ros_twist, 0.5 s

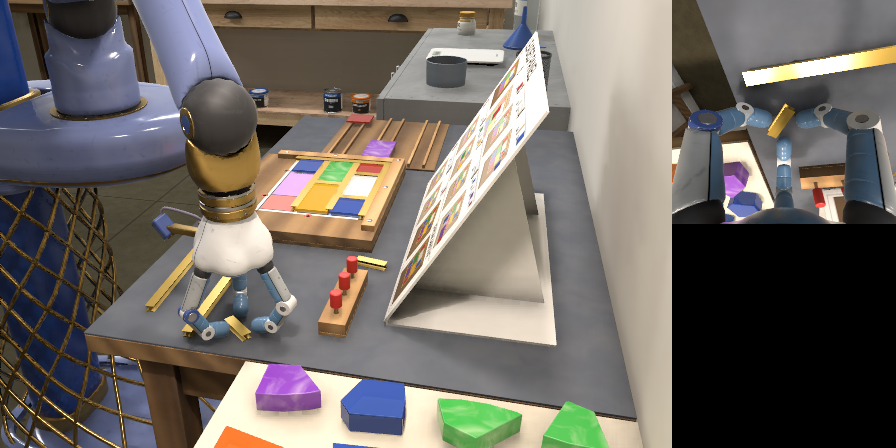R 466 -373 1, 0 0 -100, 61 79 0, 31, tips 0 -24 133, 20 12 133, -20 12 132. Base. Camera 739 -929 435, -24 86 -45, 97 26 -2

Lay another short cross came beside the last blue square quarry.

twist: {linear: {x: 0.000, y: 0.000, z: -0.002}, angular: {x: 0.00, y: 0.00, z: 0.00}}
gripper: {position: 0.021}
thumb: {thumb_x: 0.000, thumb_y: 0.009, thumb_z: 0.001}
index: {index_x: -0.008, index_y: -0.005, index_z: 0.001}
middle: {middle_x: 0.008, middle_y: -0.004, middle_z: 0.000}
cmd_vel: {linear: {x: 0.000, y: 0.000}, angular: {z: 0.000}}
